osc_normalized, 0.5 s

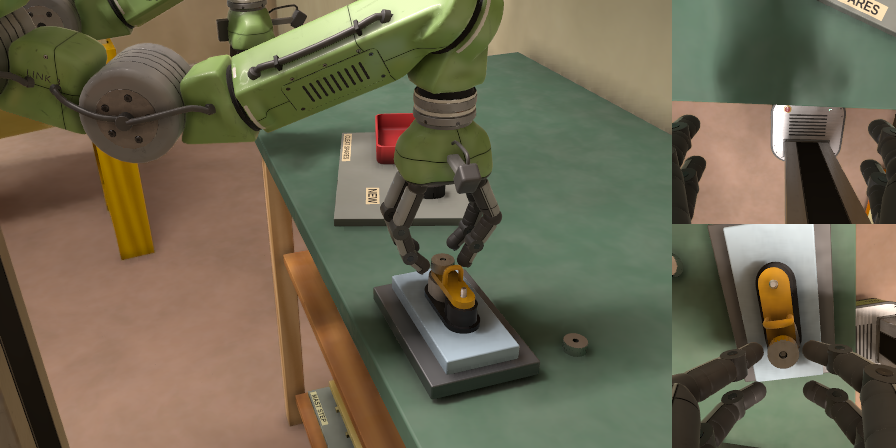R 450 -343 86, 0 0 -100, -99 13 0, 30, tips 18 -23 146, 18 23 147, -18 23 146, -18 -23 147. L 356 155 96, 0 0 -100, 0 -100 0, 126, tips 18 74 147, 18 -74 147, -18 -74 147, -18 74 147. Base. Camera 168 -927 491, 24 83 -50, 95 -30 -3

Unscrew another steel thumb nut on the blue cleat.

[0.044, -0.016, -0.004, -0.003, 0.002, -0.647, 0.52, 0.000, 0.000, 0.000, 0.000, 0.000, 0.000, 0.000, 0.000, 0.000, 0.000, 0.000, 0.000, 0.000, 0.000, 0.000, 0.000, 0.000, 0.000, -1.00, 0.000, 0.000, 0.000, 0.000, 0.000, 0.000, 0.000, 0.000, 0.000, 0.000, 0.000, 0.000, 0.000, 0.000, 0.000]
